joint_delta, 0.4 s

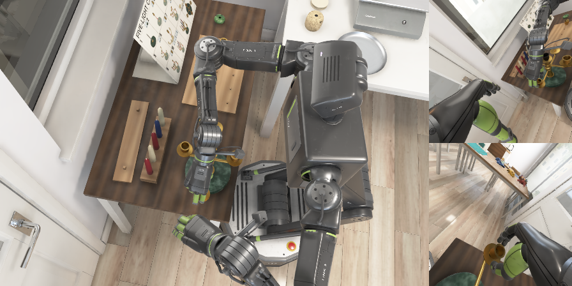R joints 82 13 -90 107 67 -55 23, 362 134 165, 1 2 -100, 25 97 2, 42, tips 14 17 124, 21 75 125, 5 74 124, -10 42 58, -22 41 52. L joints 71 78 -27 115 107 -95 1, 362 324 399, 0 0 -100, -76 64 0, 96, tips 15 12 123, 21 -106 124, 4 -106 125, -13 -107 122, -28 -104 102. Torso joints 405. Base. Camera 382 533 1448, -4 -41 -91, -100 -1 5

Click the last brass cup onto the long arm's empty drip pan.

R558512558491601456455506t501498501i503504500m501505500r500499506l501498506 L499501500501500501500500 B500500500
